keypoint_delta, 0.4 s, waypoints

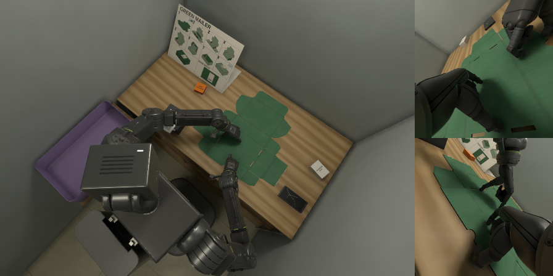R 115 1203 250, 3 99 10, 27 -10 96, 30, tips 13 10 91, 13 68 91, 5 37 62, -9 34 56, -18 33 50. L 139 1193 393, 1 100 0, -94 1 34, 61, tips 12 12 102, 13 -87 104, 5 -37 63, -8 -34 56, -18 -32 50. Base. Camera 1223, 1 95 32, 100 -1 0

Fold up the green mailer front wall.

R505490504504499516496502486t495506498i500500500m500500500r500500501l500500500 L498515499511499494482500503t501493501i506513503m500500500r500500500l500500500 B500500500
